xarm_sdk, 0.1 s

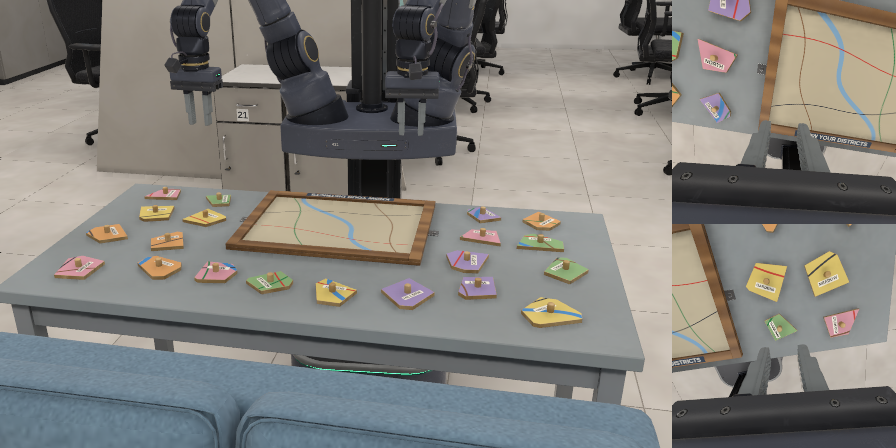R 346 -375 1001, 0 0 -100, -17 -99 0, 30. L 421 120 1008, 0 0 -100, 0 -100 0, 29. Base. Camera 1919 154 1450, -91 -12 -41, -13 99 -2
right.set_servo_cartesian([345.7, -375.5, 1001.4, -180.0, -0.1, -9.8])
right.set_gripper_position(232)
left.set_servo_cartesian([421.3, 120.3, 1008.4, 179.9, 0.2, -0.1])
left.set_gripper_position(224)
base.move(0.0, 0.0, 0.0)

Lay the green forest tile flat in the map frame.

right.set_servo_cartesian([339.4, -371.4, 968.6, -180.0, 0.0, -13.3])
right.set_gripper_position(222)
left.set_servo_cartesian([435.3, 168.7, 980.8, 180.1, 0.1, 0.0])
base.move(-0.2, 0.1, 0.0)
